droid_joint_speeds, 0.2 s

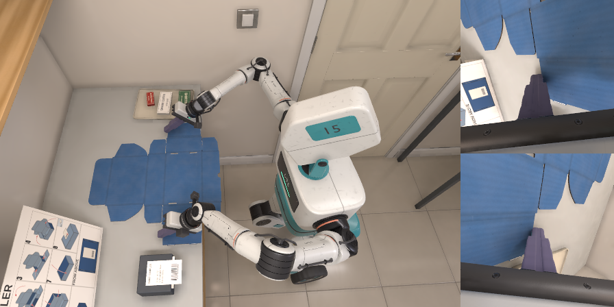R joints 95 84 -90 117 -120 62 -41, 543 -424 856, 70 -10 -71, 70 -10 71, 0. L joints 130 10 -135 96 -96 40 -8, 613 43 856, 64 -9 -76, -75 11 -65, 0. Torso joints 188. Base. Camera 451 433 2005, -12 -50 -86, -98 20 1

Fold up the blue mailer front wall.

[0.12, -0.03, 0.08, -0.02, 0.17, 0.18, -0.07, 1.00, -0.01, 0.10, 0.14, -0.03, 0.09, 0.12, -0.16, 1.00, 0.002, 0.000, 0.000, 0.00]
